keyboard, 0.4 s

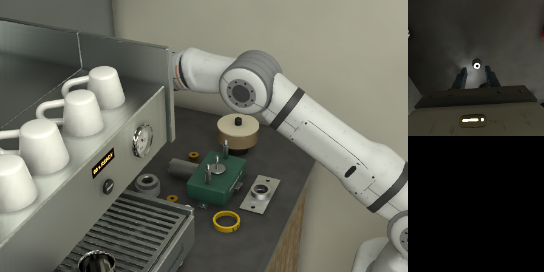R -243 807 1124, 0 100 0, 43 0 90, 42. Base. Camera 864, 0 54 84, 100 0 0

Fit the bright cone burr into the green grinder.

> d2 f24 w2
